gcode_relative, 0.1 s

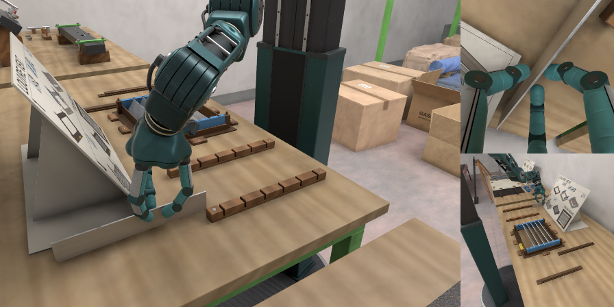R 519 144 39, 14 -4 -99, 26 97 0, 20, tips 0 -19 153, 16 9 152, -16 9 152. Base. Camera 794 558 399, -66 -59 -47, -67 74 1

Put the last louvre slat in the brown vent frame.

G4 P0
